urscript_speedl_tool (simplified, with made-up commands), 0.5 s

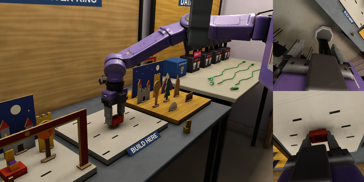R -70 407 829, 0 100 0, -64 0 -77, 55. L 111 42 437, 0 100 0, 19 0 98, 94. Base. Camera 1283, 1 33 94, 100 -4 0

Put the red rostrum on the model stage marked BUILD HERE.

right: speedl(in_tool([-0.002, -0.001, 0.021, 0.00, 0.00, 0.00]), a=5)
right: rq_move(122)
left: speedl(in_tool([0.000, 0.000, 0.000, 0.00, 0.00, 0.00]), a=5)
left: rq_move(0)
set_base([0.000, 0.000, 0.000])
